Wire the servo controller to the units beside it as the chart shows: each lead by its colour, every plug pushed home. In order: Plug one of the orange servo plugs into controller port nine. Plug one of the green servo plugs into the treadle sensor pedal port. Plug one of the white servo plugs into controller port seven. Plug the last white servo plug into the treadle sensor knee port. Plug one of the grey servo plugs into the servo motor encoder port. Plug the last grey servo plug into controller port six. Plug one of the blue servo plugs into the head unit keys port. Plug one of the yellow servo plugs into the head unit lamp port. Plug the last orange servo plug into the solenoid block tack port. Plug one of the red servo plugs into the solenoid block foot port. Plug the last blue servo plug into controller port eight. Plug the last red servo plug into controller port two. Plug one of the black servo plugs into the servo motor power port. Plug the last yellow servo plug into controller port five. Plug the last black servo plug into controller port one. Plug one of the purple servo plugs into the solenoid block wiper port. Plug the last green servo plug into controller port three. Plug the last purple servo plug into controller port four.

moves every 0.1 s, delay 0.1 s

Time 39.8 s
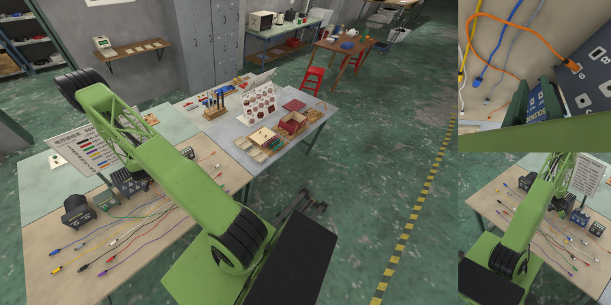C549 R381749402500594534400500500024e379574390

B496470449
B499478463
B500489480
hold
hold
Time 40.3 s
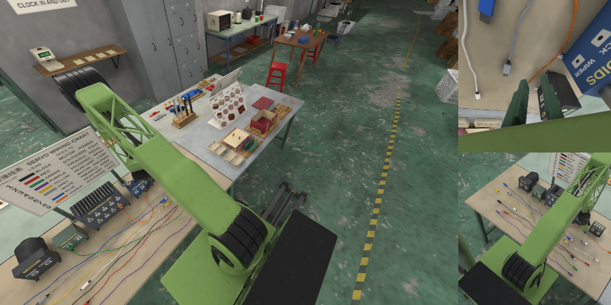C549 R381749401500594534400500500024e375574384

hold
hold
hold
hold
R501500500
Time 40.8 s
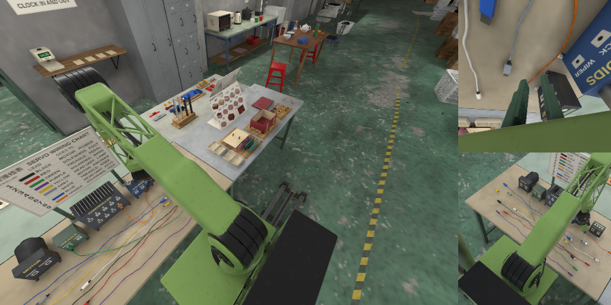C549 R381749402500594534400500500024e375574385

R505500502500502500500
R510500504500504500500
R520501508500507500500
R531501511500510500500
R542501516500514500500
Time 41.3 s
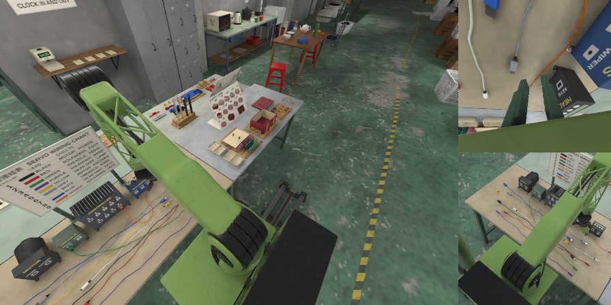C549 R388749404503594534400500508024e377575388

R550502518500516500500
R554502520500518500500
R556502520500519500500
R555502520500518500500
R552503519500517499500
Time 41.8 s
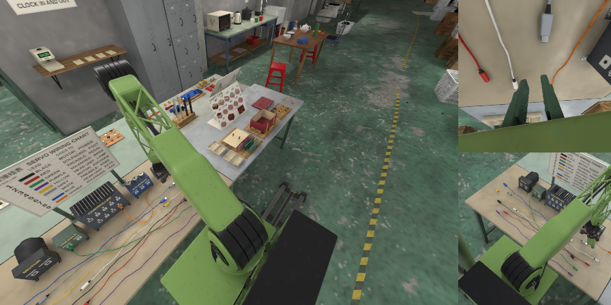C549 R418750416514594531409499542024e398577410

R543507515500515499500
R532512511500511500500
R518513506500506500500
R507511503
R501506500
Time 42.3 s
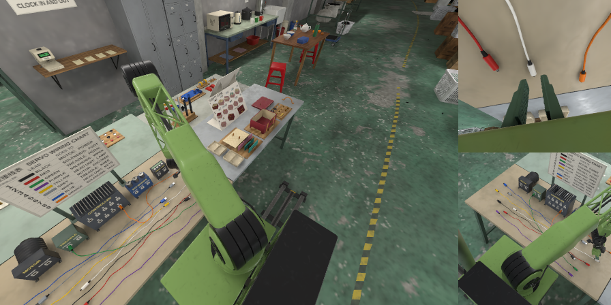C549 R433755421519594528418500557024e408581420

hold
hold
hold
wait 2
R500504500500501500500
R500509500
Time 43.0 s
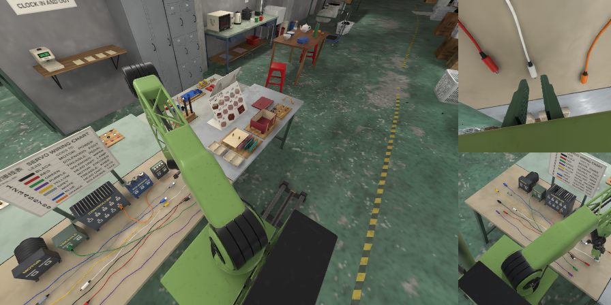C549 R433756421519594528418500557024e408584421

R501515501
R502518501
R502516501
R502511502
R501506502
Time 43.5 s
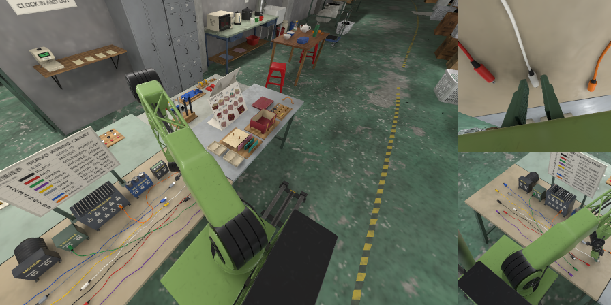C549 R434764421520594528418500557024e408592424

R501504501500500500476
hold
hold
hold
hold
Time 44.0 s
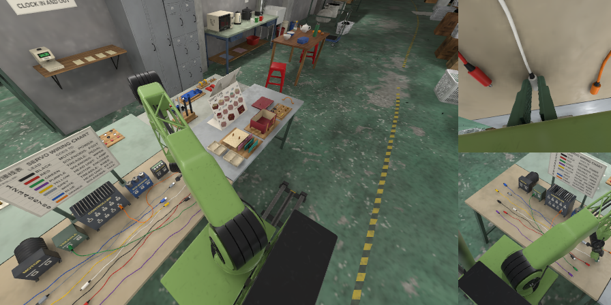C549 R434765422520594528418500557013e408593424

hold
R500499500
R499495499500499500500
R498488499500497500500
R495478498500493500500
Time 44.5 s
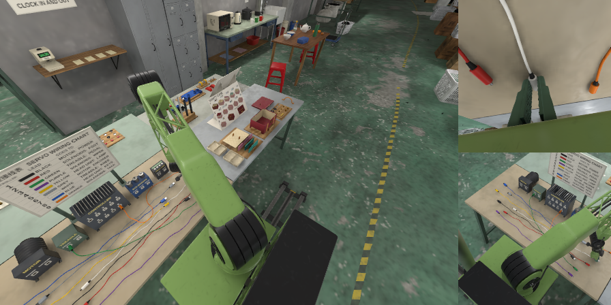C549 R434764421519594528417500556012e408592424

R490471496500489500500
R479472492500483500500
R468477490500479500500
R462480489500477499500
R462481490500477500500
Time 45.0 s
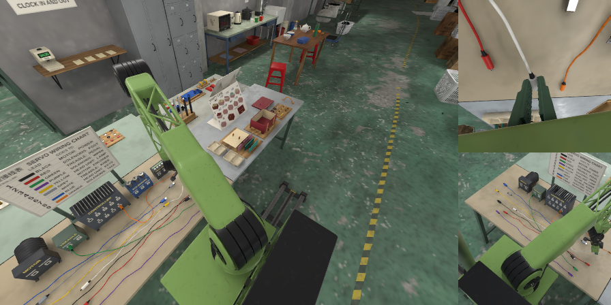C549 R423751418511594533405500530012e404579416

R468485491500480500500
R474488493500484500500
R482492495500489501500
R489495496500493501500
hold
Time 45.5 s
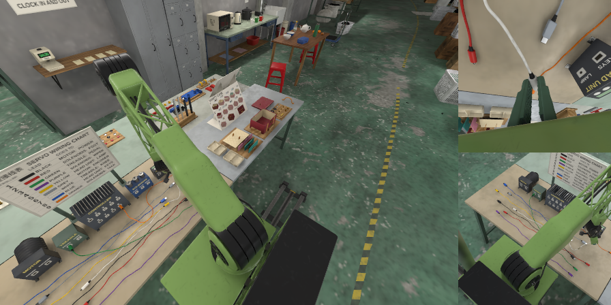C549 R408744414500594535400500499012e396570406

R499499500
hold
hold
B500501501
B500508509
B500522523
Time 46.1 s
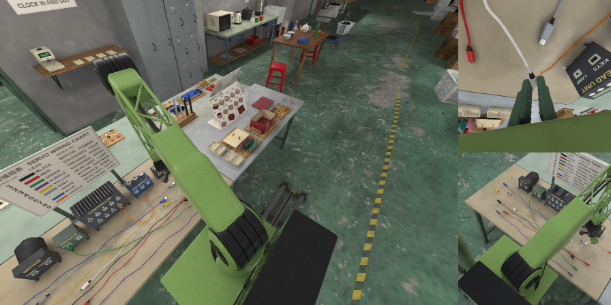C549 R408743413499594535400500499012e396570406

B500536538
B502547549
B504553555
B505554556
B507549552
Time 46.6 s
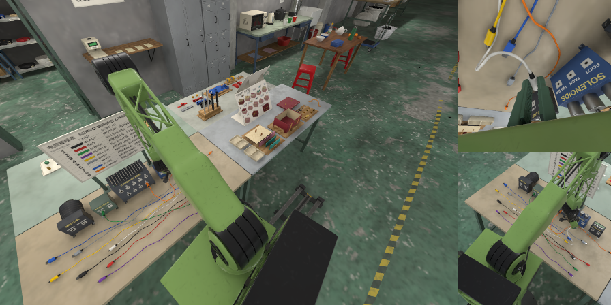C549 R408743414500594535400500499012e396570406

B508539542
B506525528
B503511513
hold
hold
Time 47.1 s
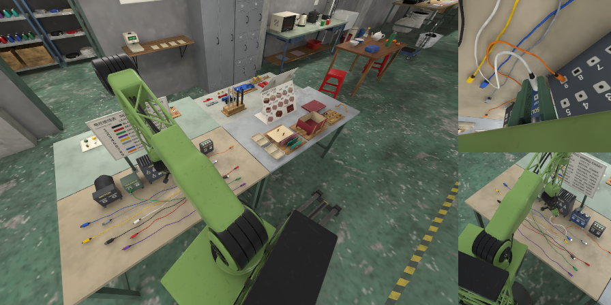C549 R408743414500594535400500499012e396570406

hold
hold
hold
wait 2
R496501499500498500500
R492503498500495500500
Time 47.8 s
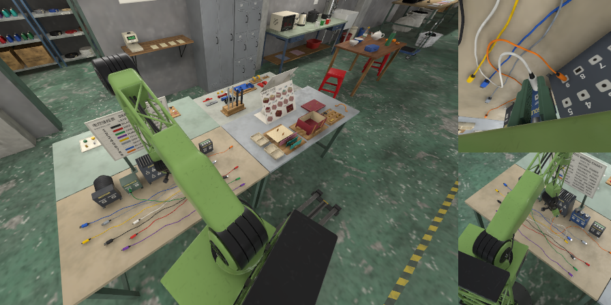C549 R408743414499594535400500499012e396570406

R485505495500490500500
R477507493500485500500
R469510490500481500500
R463512489500477500500
R461514490499476501500
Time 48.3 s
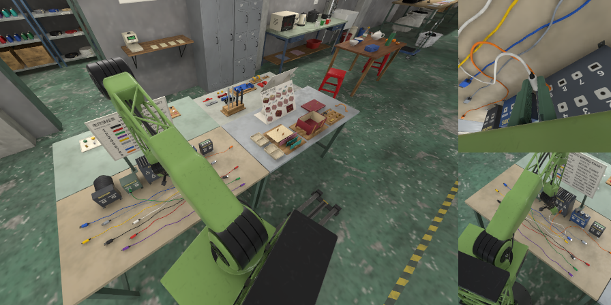C549 R396747410491594533404501473012e388574401

R462514493499476501500
R468516505500481500500
R475517515500487500500
R483511517500493501500
R490503512
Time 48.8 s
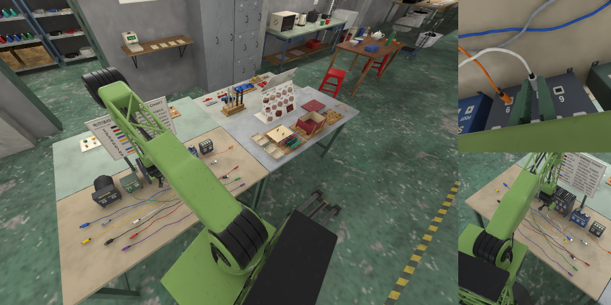C549 R379756412481594528419500442012e385581400

R496500506
R499500502500500500500
hold
hold
hold
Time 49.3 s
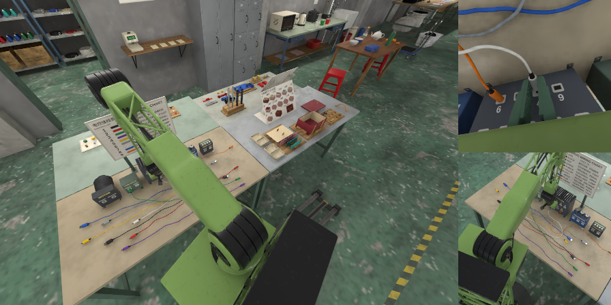C549 R377756414479594528419500441012e386581401

hold
hold
hold
R499501501499500499500
R499501503
R498500504499500499500
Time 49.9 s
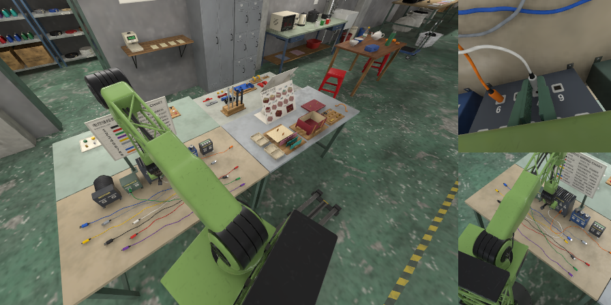C549 R377756415480594527419500441012e386581401

R498500504
R497500503
R497500504
R496500505
R496501505
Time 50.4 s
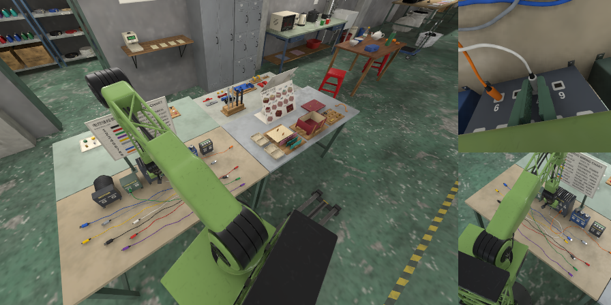C549 R376756416481595526419500441012e386580401

R495501506
R494501507
R494501507
R495501506
R495500506
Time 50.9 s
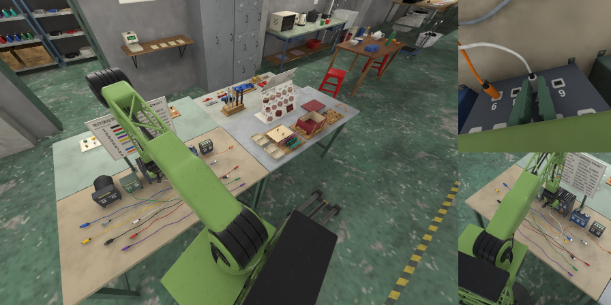C549 R375756417481595526419500441012e386580402

R500500500500500500500
R500500500
hold
hold
hold
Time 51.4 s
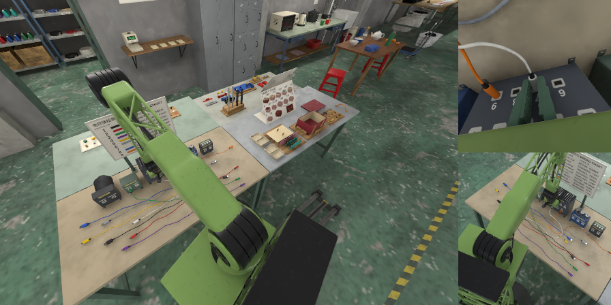C549 R375756417481595526419500441012e386580401

hold
R500501500500500500511
R500501500500500501500
hold
hold
R500499500
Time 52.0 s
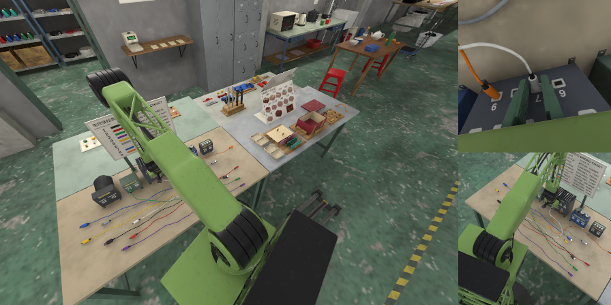C549 R375756417480594526419500441024e387581402

R501495499
R502489496
R502481488501496501500
R501477480502492501500
R497484470501485500500
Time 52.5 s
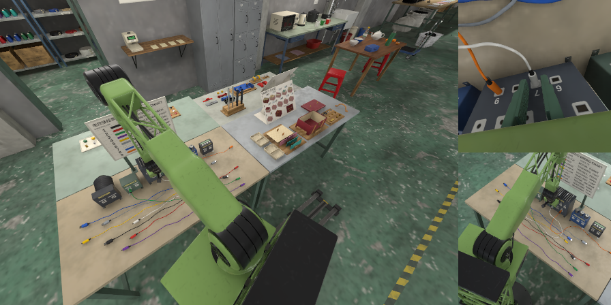C549 R376750414478594526422500438024e387574399

R492495462500478500500
R489503457500474500500
R488503457500473500500
R488502457499473500500
R488502457499473500500
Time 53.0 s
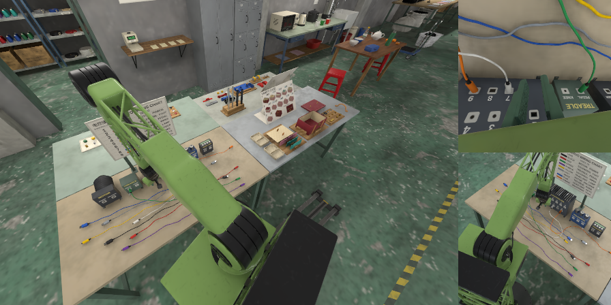C549 R371748393469594516455501411024e379574391

R489502457499473500500
R488502457499473501500
R489502457499473501500
R489502456500474500500
R489502456500474500500
